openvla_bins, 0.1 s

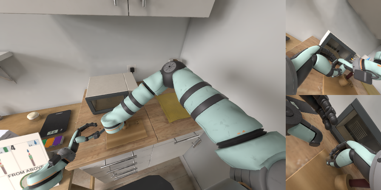R -182 178 556, -4 73 68, -47 -62 64, 11, tips 12 27 105, 19 53 104, 3 50 101. L -225 161 451, 84 -28 47, 54 56 -63, 33, tips 13 -16 105, 17 -62 106, 4 -62 106. Base. Camera 673, 2 -75 -66

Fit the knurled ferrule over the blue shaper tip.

128 127 128 128 128 128 0 128 128 128 128 128 128 128 128 128 128 128 128 128 128 128 104 128 128 128 128 128 128 128 128 128 128 128 128
